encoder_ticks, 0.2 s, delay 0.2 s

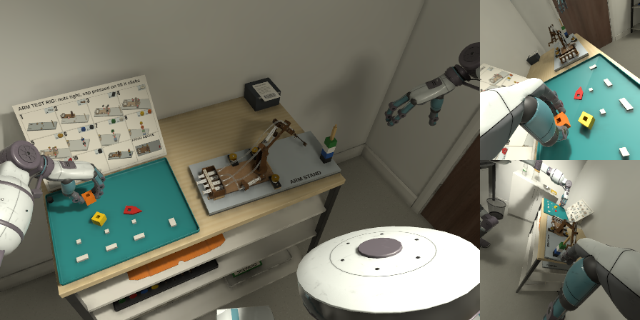R joints -22 127 52 65 149 -82 -83, 805 -449 222, 0 1 -100, 9 100 1, 119, tips 21 -14 152, 30 130 154, 6 130 155. L joints 127 84 -91 83 122 -72 -63, 672 613 85, 0 0 -100, -53 85 0, 25, tips 22 -35 153, 33 -81 154, 9 -80 154. Torso joints 291. Base. Camera -36 240 1015, 66 -9 -75, -10 -99 4
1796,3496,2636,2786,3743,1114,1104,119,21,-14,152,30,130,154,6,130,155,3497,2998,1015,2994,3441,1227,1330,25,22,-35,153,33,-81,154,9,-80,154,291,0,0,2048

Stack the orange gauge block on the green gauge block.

1796,3495,2636,2787,3743,1115,1104,119,21,-14,152,30,130,154,6,130,155,3544,2969,994,3083,3413,1255,1431,10,23,-47,150,33,-75,153,9,-74,152,292,0,0,2048
